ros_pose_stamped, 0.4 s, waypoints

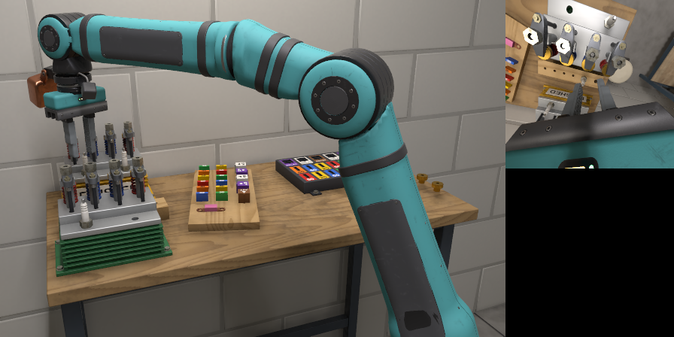R 697 432 206, -1 0 -100, -35 94 0, 28. Base. Camera -335 613 531, 82 -46 -35, -49 -87 0
pose: {position: {x: 0.6965, y: 0.4316, z: 0.2058}, orientation: {x: 0.177, y: -0.984, z: 0.000, w: 0.005}}
gripper: {position: 0.0284}
base: {forward: 0.0000, left: 0.0000, turn_left: 0.000}

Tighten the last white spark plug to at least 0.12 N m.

pose: {position: {x: 0.7464, y: 0.4188, z: 0.1520}, orientation: {x: 0.584, y: -0.812, z: 0.000, w: 0.007}}
base: {forward: -0.0002, left: 0.0001, turn_left: 0.000}
